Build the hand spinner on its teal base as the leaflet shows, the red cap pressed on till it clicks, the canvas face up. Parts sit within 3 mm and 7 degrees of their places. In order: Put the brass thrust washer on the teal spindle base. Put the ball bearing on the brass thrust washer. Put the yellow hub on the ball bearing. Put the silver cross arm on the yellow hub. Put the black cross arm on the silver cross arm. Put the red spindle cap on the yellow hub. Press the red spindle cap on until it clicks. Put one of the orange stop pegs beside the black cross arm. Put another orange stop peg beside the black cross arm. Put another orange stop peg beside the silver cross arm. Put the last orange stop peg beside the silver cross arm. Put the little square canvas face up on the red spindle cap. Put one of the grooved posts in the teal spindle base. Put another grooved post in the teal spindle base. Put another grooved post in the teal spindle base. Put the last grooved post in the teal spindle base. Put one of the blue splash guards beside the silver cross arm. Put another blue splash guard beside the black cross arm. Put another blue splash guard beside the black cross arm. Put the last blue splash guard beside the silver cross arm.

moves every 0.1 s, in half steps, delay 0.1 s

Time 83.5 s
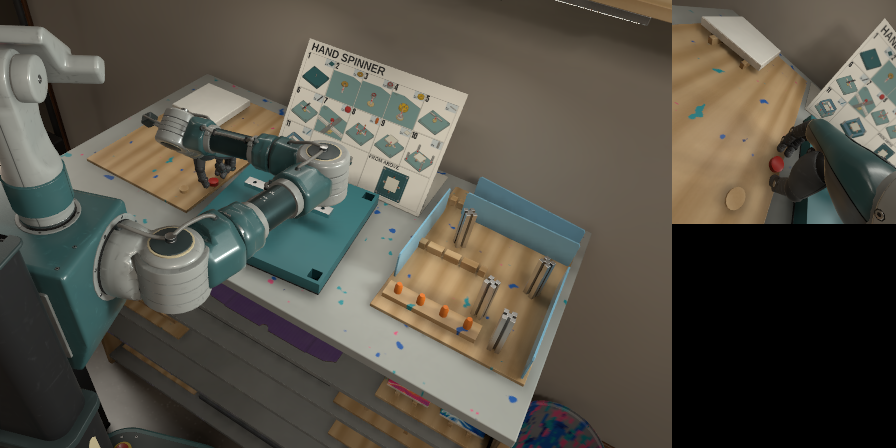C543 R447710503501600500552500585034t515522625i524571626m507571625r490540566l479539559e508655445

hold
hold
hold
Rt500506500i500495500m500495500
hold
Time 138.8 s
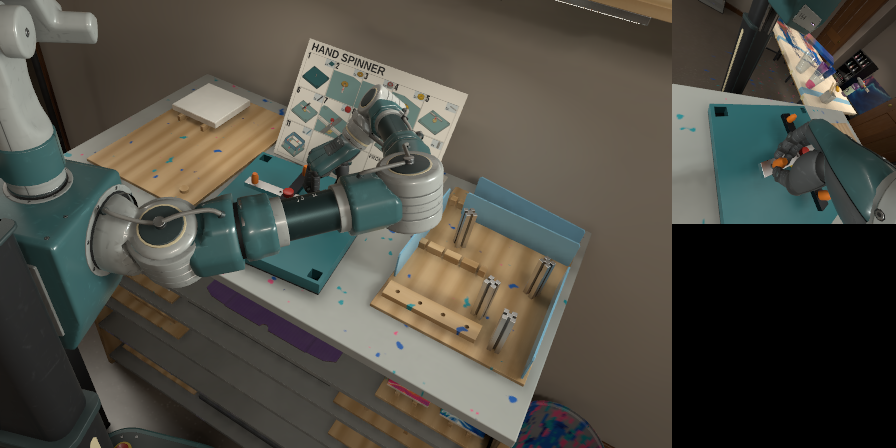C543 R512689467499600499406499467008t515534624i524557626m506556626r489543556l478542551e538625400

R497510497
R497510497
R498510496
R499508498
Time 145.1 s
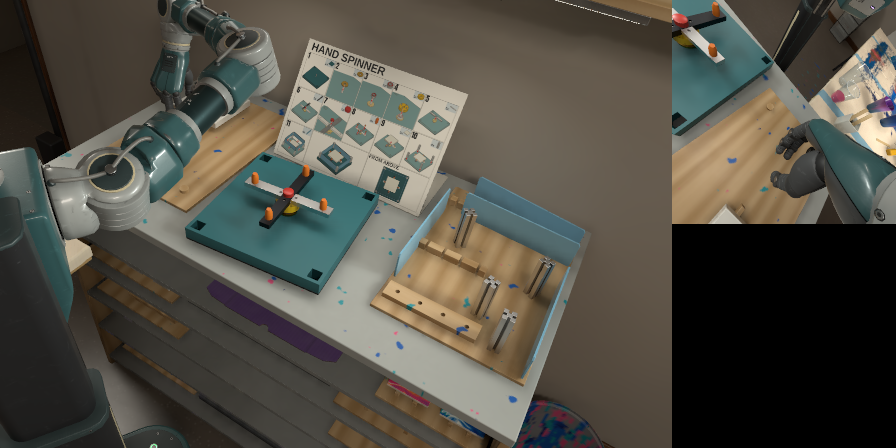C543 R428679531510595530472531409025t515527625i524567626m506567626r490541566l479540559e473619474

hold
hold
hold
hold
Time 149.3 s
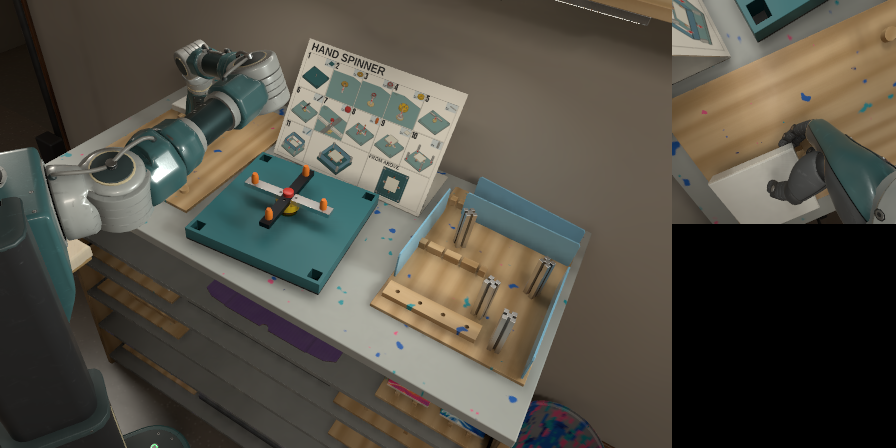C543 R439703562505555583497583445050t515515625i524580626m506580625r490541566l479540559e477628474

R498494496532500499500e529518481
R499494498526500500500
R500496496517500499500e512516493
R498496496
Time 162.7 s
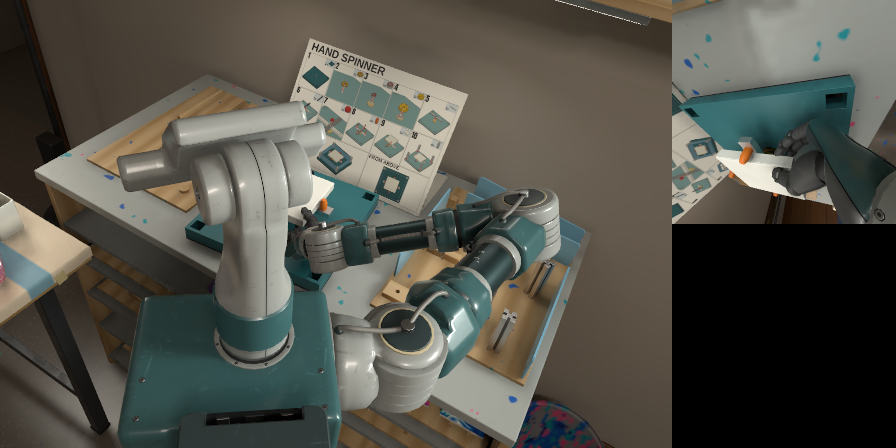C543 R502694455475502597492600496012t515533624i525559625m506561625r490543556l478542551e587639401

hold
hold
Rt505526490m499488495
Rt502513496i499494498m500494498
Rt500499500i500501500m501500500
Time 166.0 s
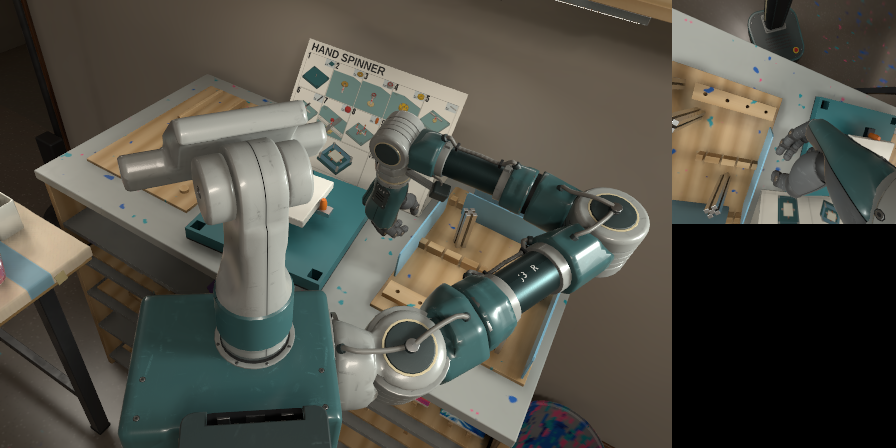C543 R553674439556568546441573464022t515528625i523565626m506565625r490540566l478539560e603623380

R592492497485560526500
R592494495489560529500
R592494495493560529500
R593496494498560529500
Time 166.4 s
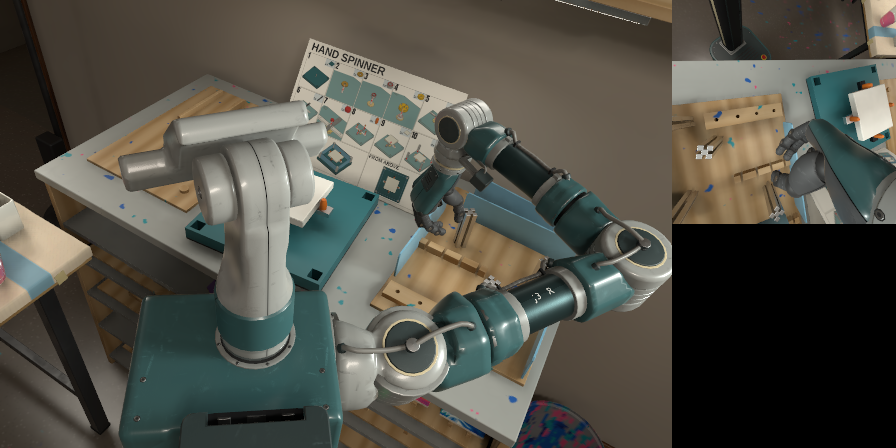C543 R572673437554583513417555489022t515528625i523565626m506565625r490540566l478539560e609628370

R595498493501560528500
R595500493504560529500
R594502491507560530500
R595504489510562528500
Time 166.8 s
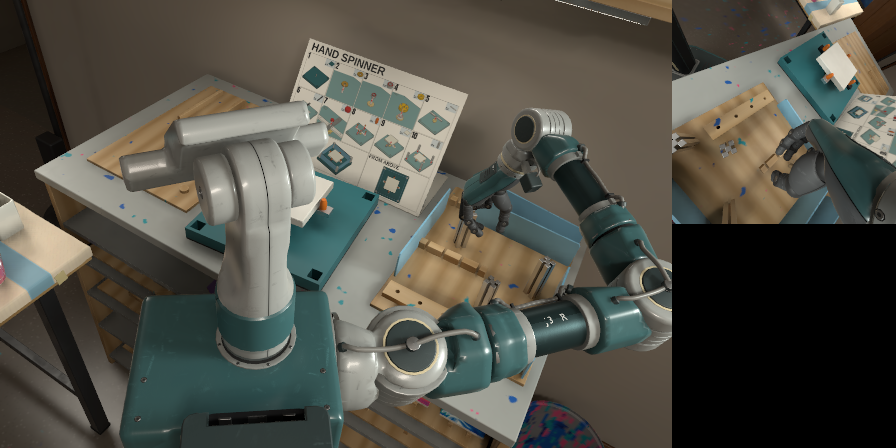C543 R589673436538592494410539522022t515528625i523565626m506565625r490540566l478539560e613633358

R595508489513560525500
R595512487515560524500
R590520487519558522500e503528442
R581530486519552518500e501532447
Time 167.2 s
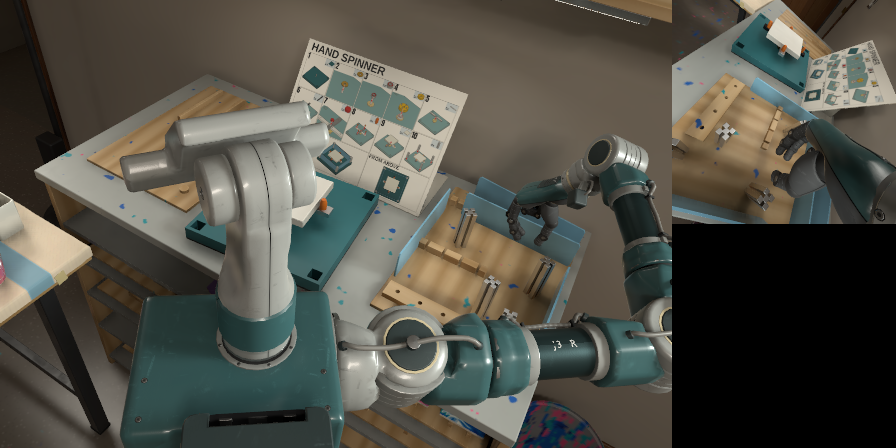C543 R611676434511599490427515566022t515528625i523565626m506565625r490540566l478539560e615637345

R557534490515538513500
R526532495509520505500
R507522497
R499508498
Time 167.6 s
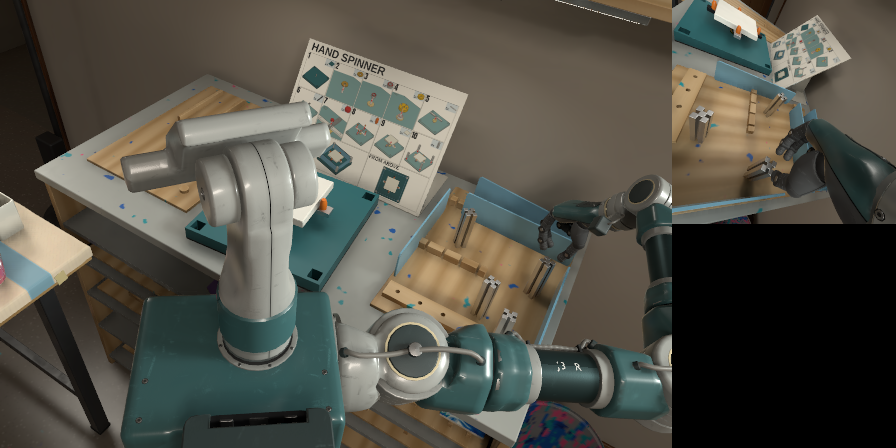C543 R624682432499600498448501585022t515528625i523565626m506565625r490540566l478539560e616642336

hold
hold
Ri500499500
Rt500495500i500505500m500505500
Rt500493500i500506500m500507500
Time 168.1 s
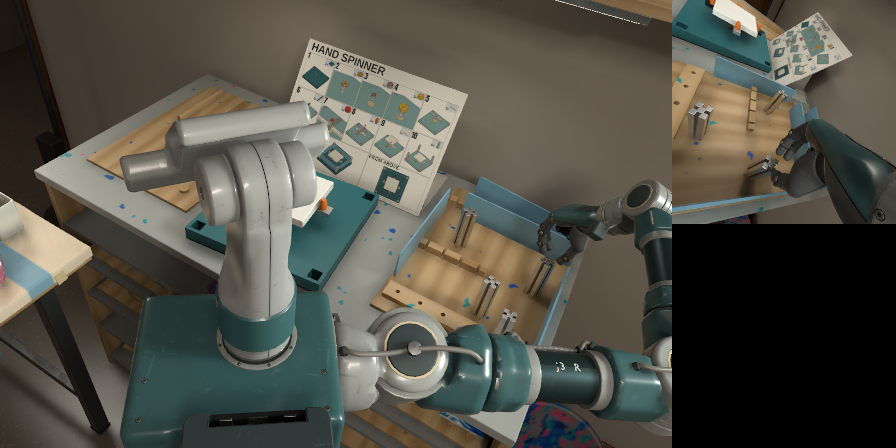C543 R624684432500600499448501585022t515528625i523565626m506565625r490540566l478539560e616642336

Ri500506500
hold
hold
hold
R494502496
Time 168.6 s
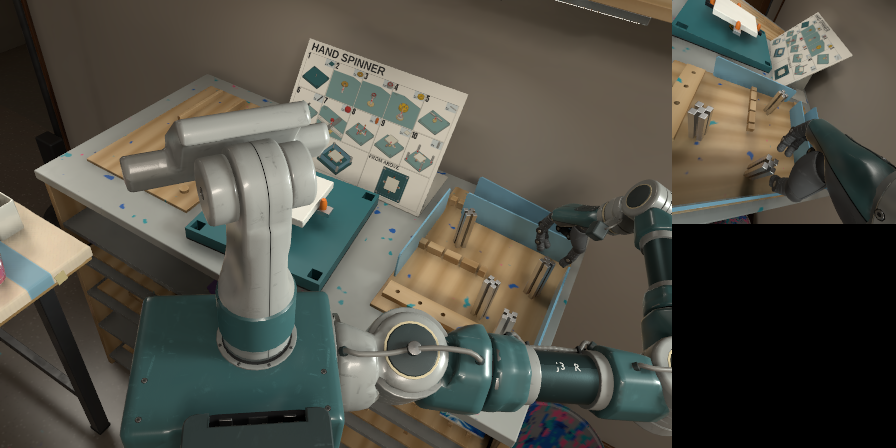C543 R624684432500600499448501585035t515522625i523572626m506572626r490540566l478539560e616642336

R490510491
R489524490503502501500
R492540492
R496546495
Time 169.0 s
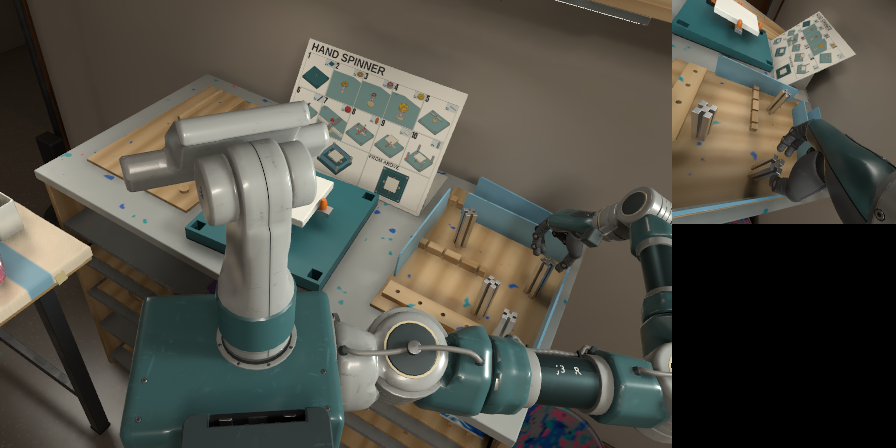C543 R622687431499600500449500586035t515522625i523572626m506572626r490540566l478539560e615643334

R497546497
R497538499
R497526499
R497512499
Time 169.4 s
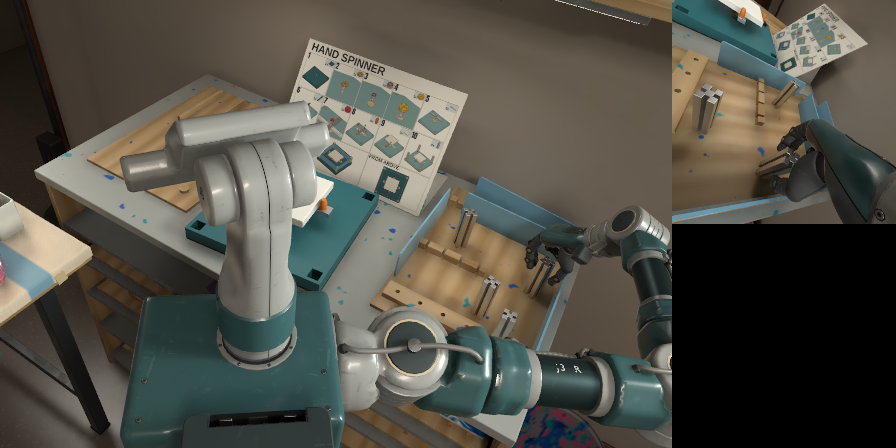C543 R622697431499600500449500586035t515522625i523572626m506572626r490540566l478539560e615643333

R498504496
hold
hold
R497498499
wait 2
R496498500
hold
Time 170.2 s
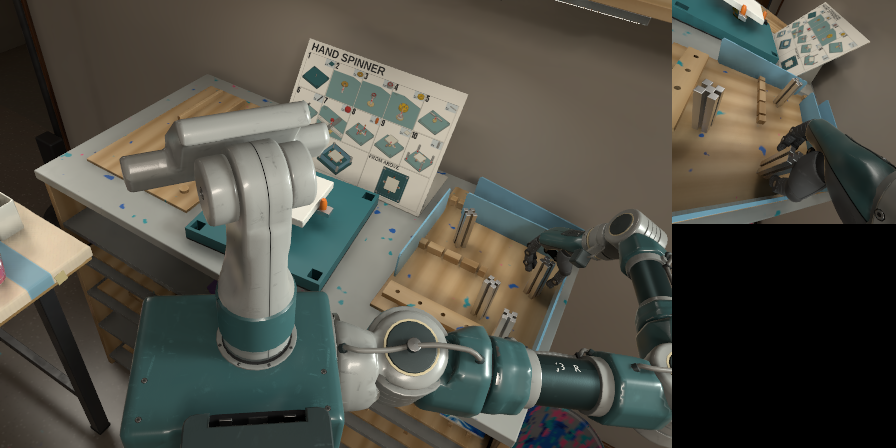C543 R622698431499600500449500586035t515522625i523572626m506572626r490540566l478539560e615643333

hold
hold
Rt500505500i500496500m500496500
Rt500507500i500494500m500495500
Ri500494500m500495500
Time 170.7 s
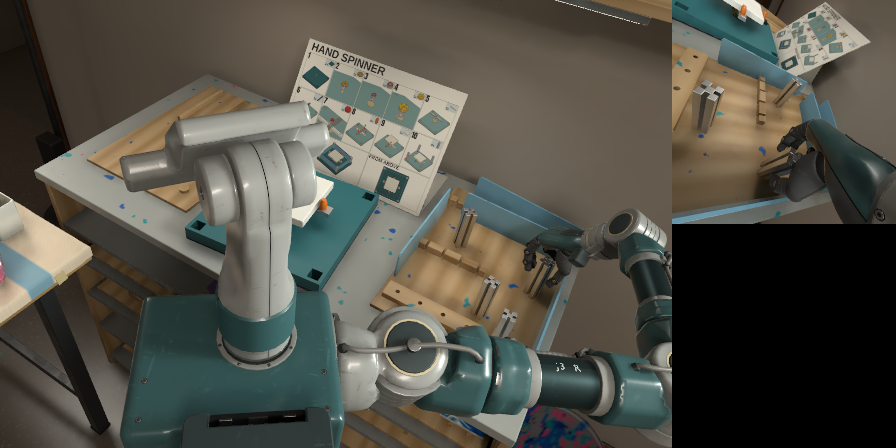C543 R622698431499600500449500586034t515522625i523571626m506571626r490540566l478539560e615643334

Rt500506500i500494500m500494500
Rt500505500i500494500m500495500
Rt500500499i500496500m500494500
Rt500505499i500497499m500498499
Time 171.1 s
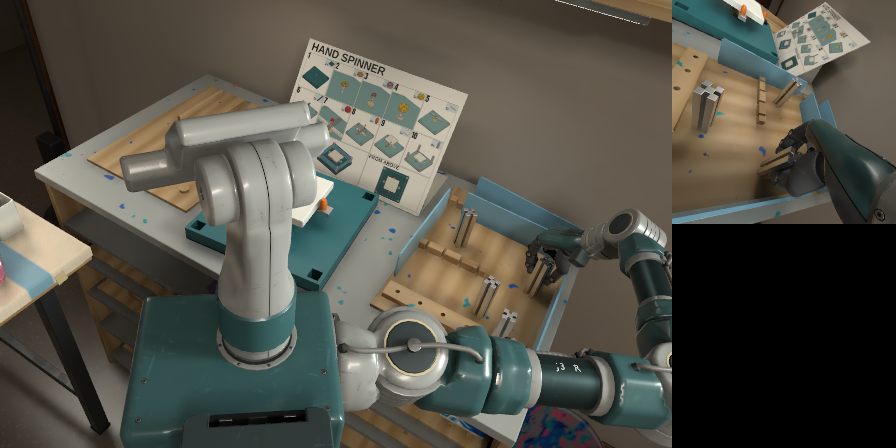C543 R622698431499600500449500586022t515528625i524565626m506565626r490540566l478539560e615643333

Rt501512497i499495498m500497498r500500498l500500498
Rt502519495i499493497m500495497r500500497l501500497
Rt502519494i499492497m500493497
R497496499i499491497m500492497r500500497l501501497
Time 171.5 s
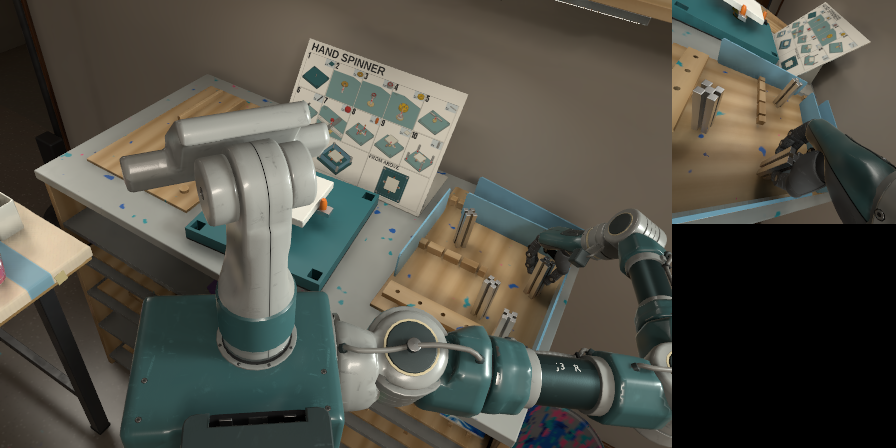C543 R622698431499600500449500586019t515529625i524563626m506564625r490540564l479539558e615643334

R497484499t502517495r500500497
R497466499l500500498
R497440497r500500497l500500498
R497420497
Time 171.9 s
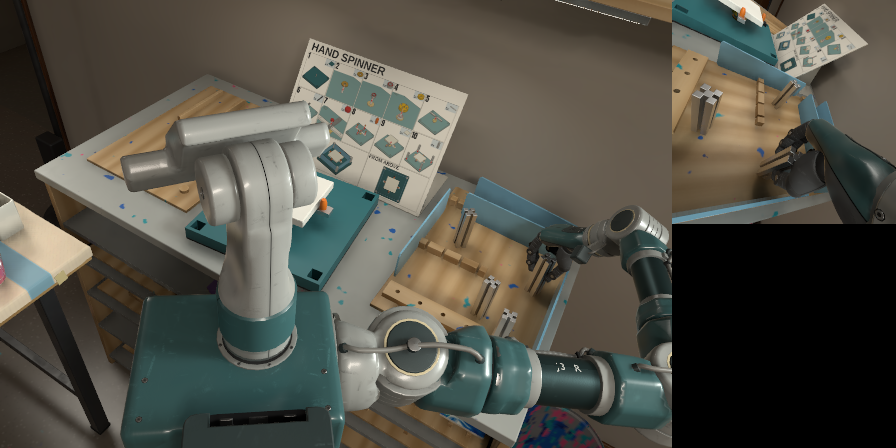C543 R622695431499600500449500586019t515530624i524563625m507564625r490540561l479540555e615643333

R497412497r500501497l500501498
R492416501500498500500
R479430511500496500500
R461446526497492499500r499501498l500501498
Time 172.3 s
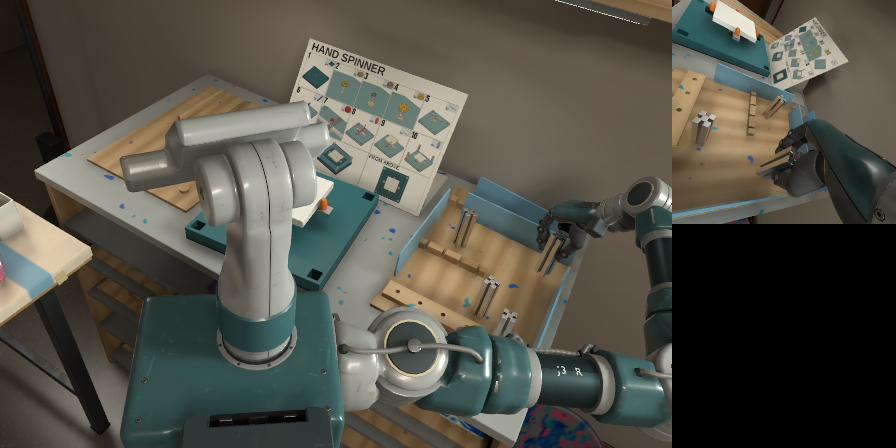C543 R622678431499600500448499586019t515530624i524563625m507564625r491541558l479541553e616642334

R436464543497488499500
R418474558500484500500
R411484561500482500500r500502499
R411490561500482500500
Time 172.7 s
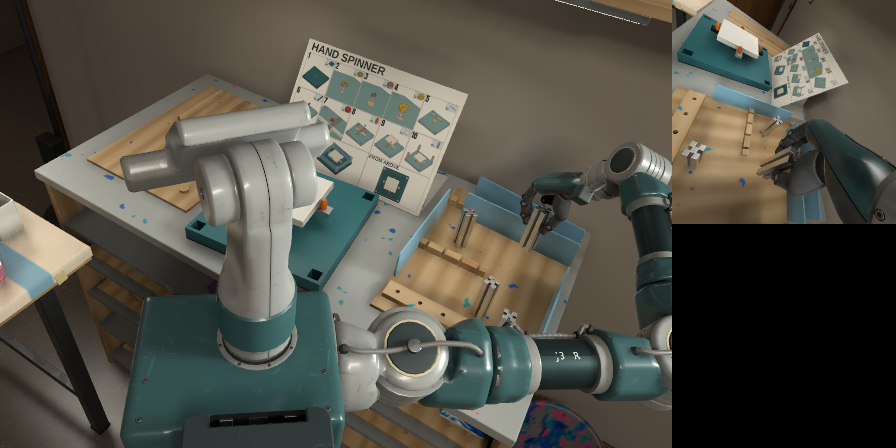C543 R612670438500600499443501582019t515530624i524563625m507564625r490542556l478542551e616638343

R411496561500482500500
R411500561500484500500
R411502561502484499500
R411504561503482501500e475474572
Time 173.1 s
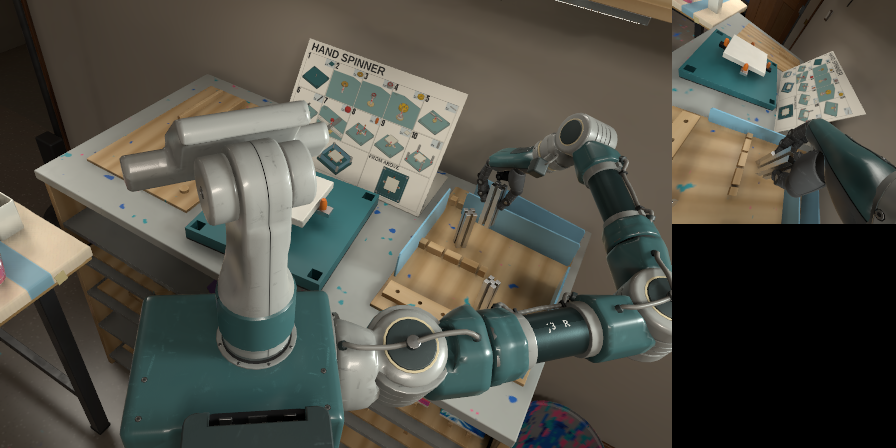C543 R592669453500600499432501573019t515530624i524563625m507564625r490543556l478542551e613633358

R411506561503482501500
R411506561502484499500
R410512559500484500500
R413512560500482500500
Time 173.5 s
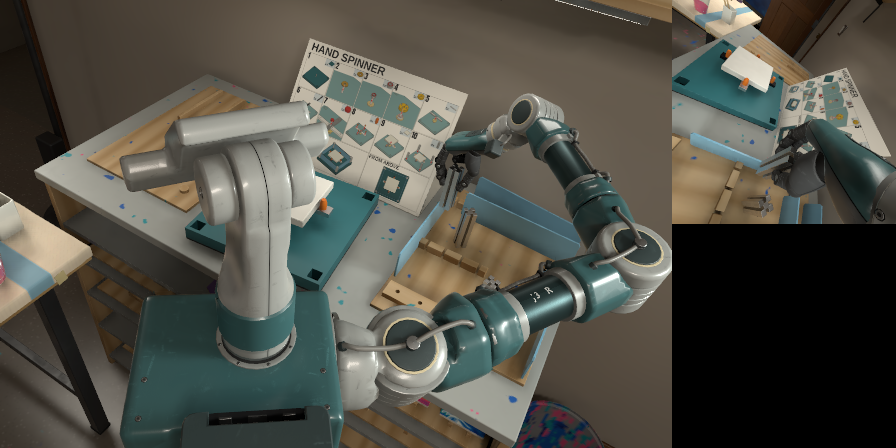C543 R573671467500600499423501564019t515530624i524563625m507564625r490543556l478542551e607628374

R413516560500482500500
R412520558502484499500e442498578
R412524558503484501500e435498576
R417530556502484499500
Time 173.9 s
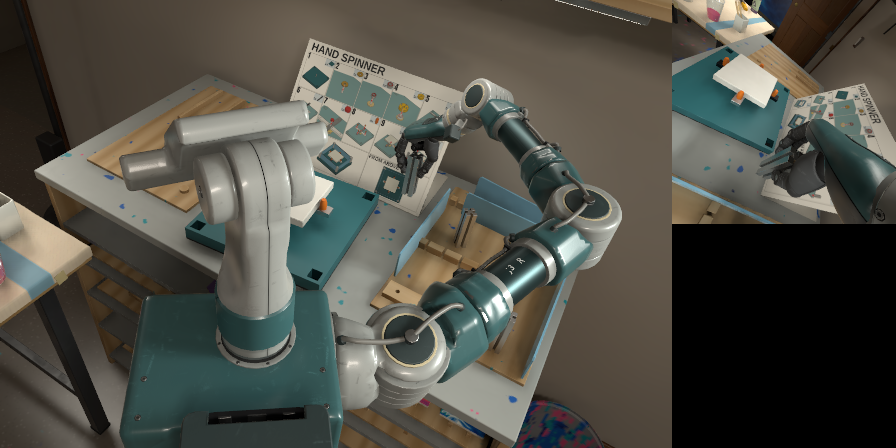C543 R555675480500600498415501553019t515530624i524563625m507564625r490543556l478542551e596627391

R428538549500486500500
R441542539500488500500
R465538520
R485526505
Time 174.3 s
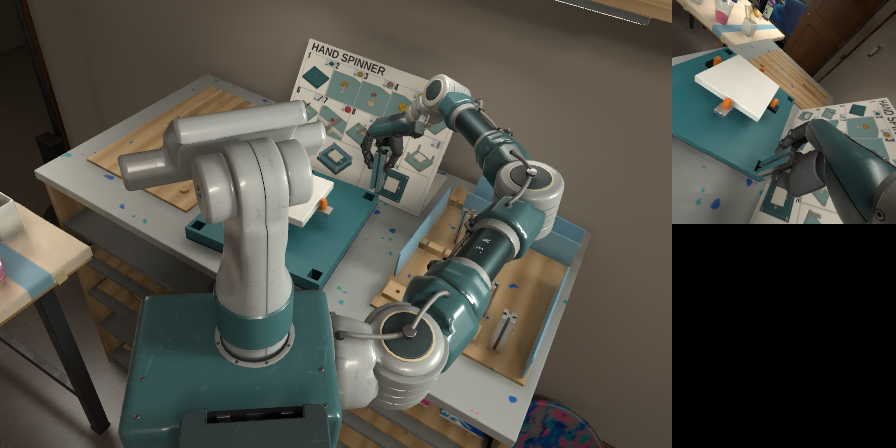C543 R540683491500600498410501544019t515530624i524563625m507564625r490543556l478542551e582630405

R497512499503500501500
Rt503517495
hold
R497496497
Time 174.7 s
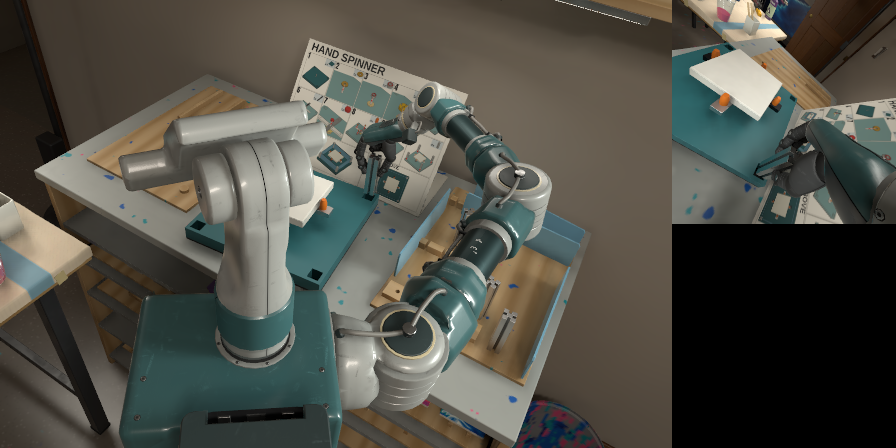C543 R539687492500600499410500543019t515530624i524563625m507564625r490543556l478542551e581632406

hold
hold
R499496494
hold
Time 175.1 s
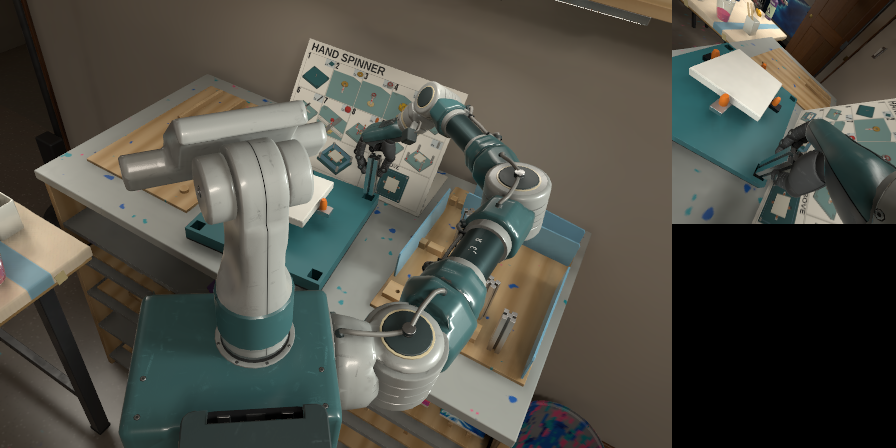C543 R538687492500600499410500543019t516530624i524563625m507564625r490543556l478542551e581632406

hold
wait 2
R498502496
R499506498502498499500
R499508498503498501500
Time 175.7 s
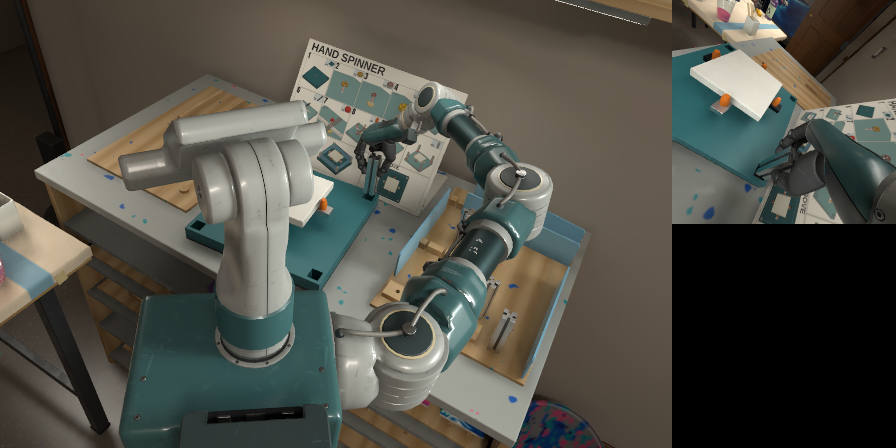C543 R538687492500600499410500543019t516530624i524563625m507564625r490543556l478542551e581632406

R499508498503498501500
R499508498503498501500
R499508498
R497508499
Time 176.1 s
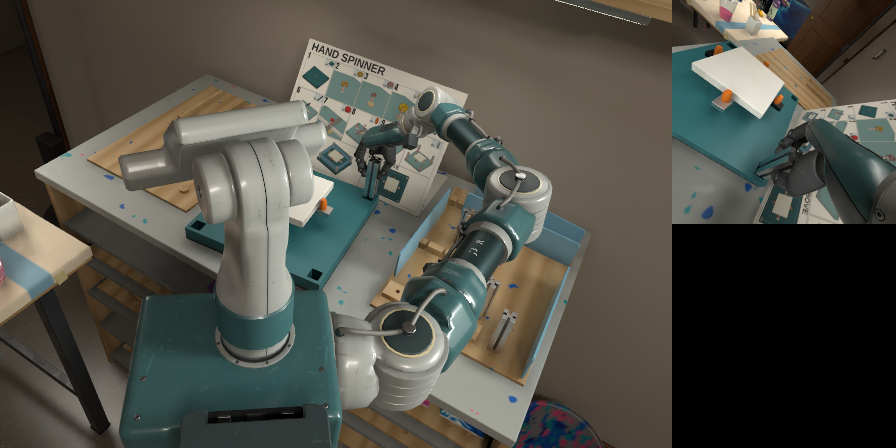C543 R539689492499600501409499542019t516530624i524563625m507564625r490543556l478542551e581633406

R497506497503500501500
R497504497
R500504496
R498506496
